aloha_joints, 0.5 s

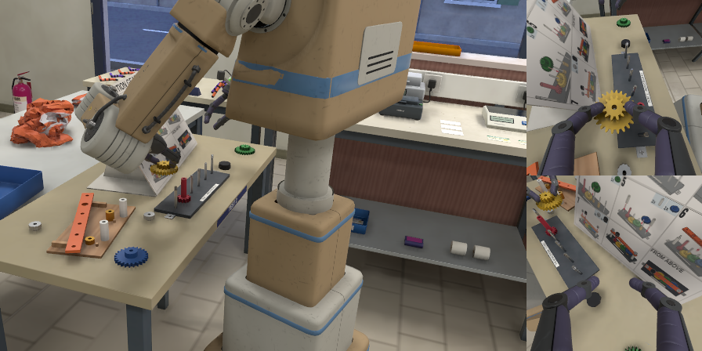R joints 50 48 -62 79 -53 4 132, 462 -241 135, 26 58 -77, 91 -41 0, 44, tips 0 -30 146, 0 30 147. L joints 26 25 -40 92 -59 -22 123, 380 56 113, 19 -69 -70, -97 -26 -1, 29, tips 0 23 146, 0 -22 146. Torso joints 614. Base. Camera -453 917 594, 49 -78 -39, -83 -55 7
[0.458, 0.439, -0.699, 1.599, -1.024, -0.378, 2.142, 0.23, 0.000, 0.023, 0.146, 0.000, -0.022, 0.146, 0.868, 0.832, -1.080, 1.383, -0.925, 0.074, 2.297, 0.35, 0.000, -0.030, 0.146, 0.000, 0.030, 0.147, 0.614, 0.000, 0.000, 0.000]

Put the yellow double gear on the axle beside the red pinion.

[0.599, 0.249, -0.842, 1.323, -1.096, -0.283, 1.943, 0.11, 0.000, 0.016, 0.143, 0.000, -0.010, 0.142, 0.867, 0.834, -1.079, 1.387, -0.924, 0.073, 2.298, 0.34, 0.000, -0.030, 0.146, 0.000, 0.030, 0.147, 0.614, 0.000, 0.000, 0.000]
